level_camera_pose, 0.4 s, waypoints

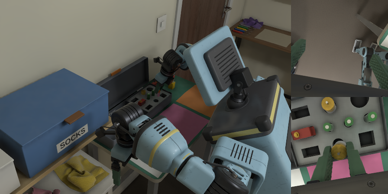R 113 843 1236, -24 96 18, 60 0 80, 24. L -20 734 624, 0 100 0, 44 0 90, 110. Base. Camera 966, 3 59 81, 100 -6 0
R528711559476596518560500580024 L495684406500600500544500590110 B500500500

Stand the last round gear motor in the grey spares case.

R527716558476595517560501580018
